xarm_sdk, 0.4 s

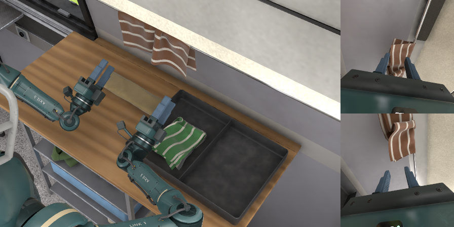R 589 -123 233, 90 0 43, -43 0 90, 39. L 589 123 238, 90 0 44, -44 0 90, 42. Base. Camera -127 -669 1290, 50 38 -78, 60 -80 0
right.set_servo_cartesian([589.2, -123.0, 233.3, 64.4, 0.0, 90.1])
right.set_gripper_position(304)
left.set_servo_cartesian([588.9, 122.6, 238.1, 64.1, -0.1, 90.0])
left.set_gripper_position(322)
base.move(0.0, 0.0, 0.0)

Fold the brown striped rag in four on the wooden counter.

right.set_servo_cartesian([626.9, -112.6, 240.0, 60.7, 0.1, 90.1])
right.set_gripper_position(343)
left.set_servo_cartesian([627.2, 117.9, 245.2, 60.6, -0.2, 90.1])
left.set_gripper_position(353)
base.move(-0.1, -0.1, 0.0)
